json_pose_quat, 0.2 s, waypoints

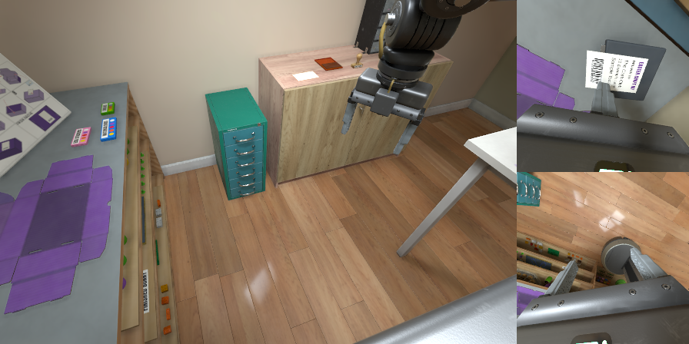R 434 -365 350, 1 1 -100, -80 -60 -1, 96. L 412 589 119, 0 1 -100, -32 95 1, 0. Base. Head -18 47. Camera 125 -24 672, 65 -21 -73, -31 -95 0
{"right": {"position": [0.434, -0.365, 0.350], "rotation": [0.004, -0.894, 0.447, -0.001], "gripper": 0.096}, "left": {"position": [0.412, 0.589, 0.119], "rotation": [0.002, -0.160, 0.987, 0.003], "gripper": 0.000}, "base": [0.000, 0.000, 0.000], "head": [-0.316, 0.817]}

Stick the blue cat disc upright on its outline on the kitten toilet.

{"right": {"position": [0.435, -0.365, 0.350]}, "left": {"position": [0.375, 0.544, 0.114], "rotation": [-0.001, -0.198, 0.980, -0.001]}}
